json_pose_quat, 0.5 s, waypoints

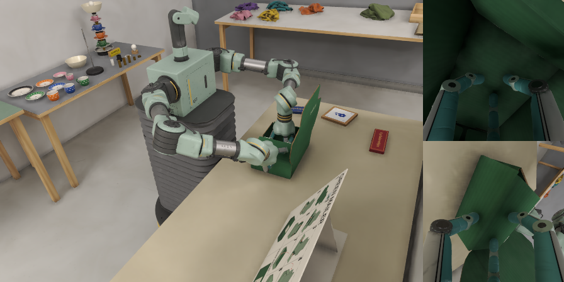R 516 -113 94, -4 78 -62, -3 62 79, 60, tips 0 -38 146, 33 19 147, -33 20 146. L 496 41 18, 0 0 -100, 46 89 0, 40, tips 0 28 147, 24 -13 146, -24 -14 147. Base. Camera 904 -1035 878, -49 66 -58, 84 54 -8
{"right": {"position": [0.516, -0.113, 0.094], "rotation": [0.012, 0.023, -0.899, -0.437], "gripper": 0.060, "thumb": [0.000, -0.038, 0.146], "index": [0.033, 0.019, 0.147], "middle": [-0.033, 0.020, 0.146]}, "left": {"position": [0.496, 0.041, 0.018], "rotation": [0.002, 0.235, 0.972, 0.000], "gripper": 0.040, "thumb": [0.000, 0.028, 0.147], "index": [0.024, -0.013, 0.146], "middle": [-0.024, -0.014, 0.147]}, "base": [0.000, 0.000, 0.000]}

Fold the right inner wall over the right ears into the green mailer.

{"right": {"position": [0.517, -0.100, 0.067], "rotation": [0.007, 0.027, -0.969, -0.246], "gripper": 0.059, "index": [0.032, 0.019, 0.147]}, "left": {"position": [0.495, 0.042, 0.010], "rotation": [0.000, 0.235, 0.972, 0.001], "gripper": 0.046, "thumb": [0.000, 0.029, 0.147], "index": [0.028, -0.017, 0.148], "middle": [-0.027, -0.016, 0.148]}}
